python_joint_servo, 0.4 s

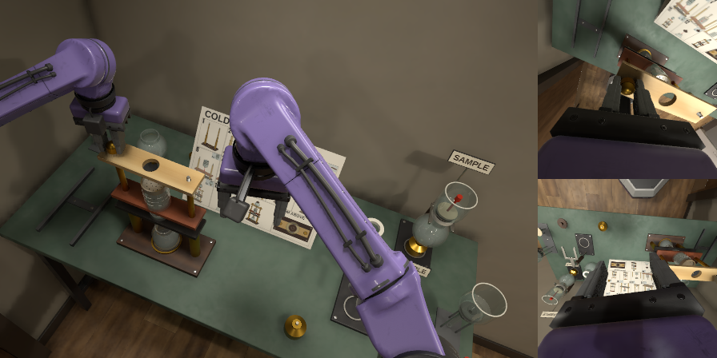R joints 140 39 77 92 1 -137 97, 432 -158 1203, 0 0 -100, -18 98 0, 74. L joints 106 35 95 77 -29 -135 -75, 565 188 1076, 0 0 -100, 19 -98 0, 25. Torso joints 697. Base. Camera 105 -226 1729, 60 9 -79, 28 -95 11
right.servo_j([2.437, 0.672, 1.346, 1.608, 0.017, -2.384, 1.684])
right.gripper.move(0.074)
left.servo_j([1.856, 0.611, 1.650, 1.345, -0.511, -2.362, -1.302])
left.gripper.move(0.025)
torso.move(0.697)
base.move(0.000, 0.000, 0.000)

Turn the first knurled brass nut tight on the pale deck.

right.servo_j([2.438, 0.673, 1.346, 1.610, 0.018, -2.385, 1.685])
left.servo_j([1.796, 0.605, 1.739, 1.345, -0.516, -2.434, -1.669])
left.gripper.move(0.014)
